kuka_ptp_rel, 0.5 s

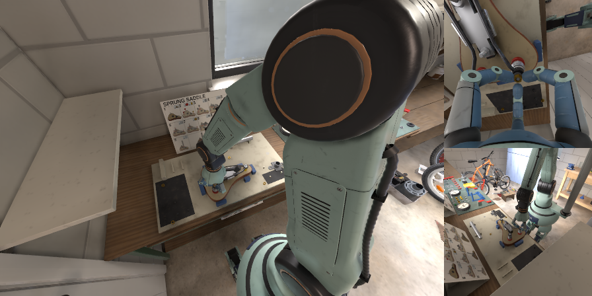R joints -18 12 132 -4 28 -114, 316 106 112, 0 0 -100, -71 71 1, 17, tips 0 -17 133, 14 8 133, -14 8 133. Torso joints 283. Base. Head -22 51. Camera 43 182 709, 59 -23 -77, -37 -93 0

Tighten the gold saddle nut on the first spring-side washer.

PTP_REL {A1 -0.05, A2 0.15, A3 -0.21, A4 -0.08, A5 0.25, A6 -14.47}
GRIP(0.0)
SET_thumb({thumb_x 0.0, thumb_y 8.6, thumb_z 0.0})
SET_index({index_x -8.1, index_y -4.7, index_z -0.7})
SET_middle({middle_x 7.9, middle_y -5.4, middle_z -0.7})
